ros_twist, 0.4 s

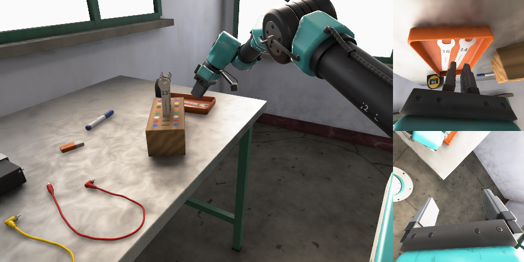R 554 -456 346, 48 21 -85, 83 -42 36, 94. L 775 -189 60, 42 29 -86, -22 95 21, 13. Camera 209 534 393, 55 -69 -47, -79 -61 -2

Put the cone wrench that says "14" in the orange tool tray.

right_twist: {linear: {x: 0.000, y: 0.000, z: 0.000}, angular: {x: 0.00, y: 0.00, z: 0.00}}
right_gripper: {position: 0.094}
left_twist: {linear: {x: -0.073, y: 0.033, z: 0.189}, angular: {x: 0.00, y: 0.00, z: 0.00}}
left_gripper: {position: 0.052}
